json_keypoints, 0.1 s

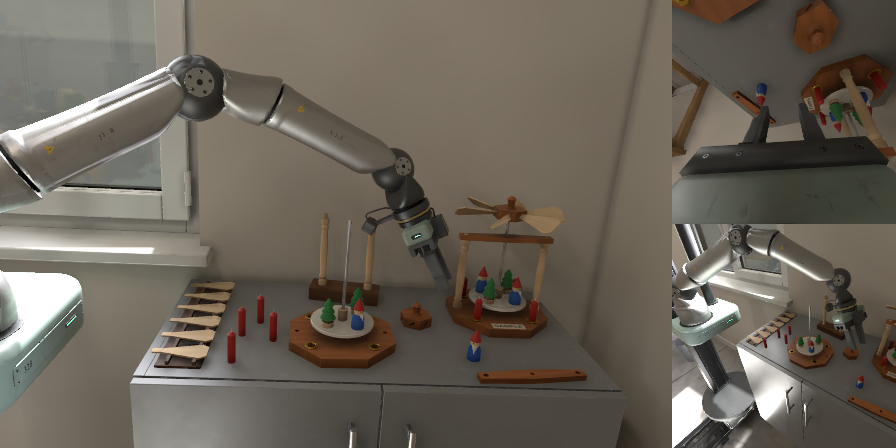R 775 213 124, 47 -14 -87, 29 96 0, 40. Camera 521 -693 492, 5 96 -29, 100 -4 5
{"arm": {"points": [718.3, 229.5, 227.8, 766.7, 184.1, 123.5, 783.8, 241.3, 123.6]}}

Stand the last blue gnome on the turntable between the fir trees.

{"arm": {"points": [740.5, 186.9, 224.8, 803.0, 157.8, 122.1, 803.1, 217.5, 122.7]}}
